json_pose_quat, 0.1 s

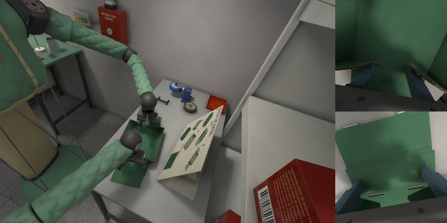R 695 -69 15, 0 0 -100, -100 -4 0, 108. L 687 179 26, 0 0 -100, -100 -5 0, 58. Base. Camera 853 -425 774, -7 72 -69, 96 23 14
{"right": {"position": [0.695, -0.069, 0.015], "rotation": [0.000, -0.722, 0.692, 0.000], "gripper": 0.108}, "left": {"position": [0.687, 0.179, 0.026], "rotation": [0.000, -0.723, 0.691, -0.001], "gripper": 0.058}, "base": [0.000, 0.000, 0.000]}

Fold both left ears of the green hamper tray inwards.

{"right": {"position": [0.706, -0.080, 0.008], "rotation": [-0.001, -0.722, 0.692, 0.000]}, "left": {"position": [0.693, 0.210, 0.027], "rotation": [0.000, -0.723, 0.691, -0.002], "gripper": 0.051}}
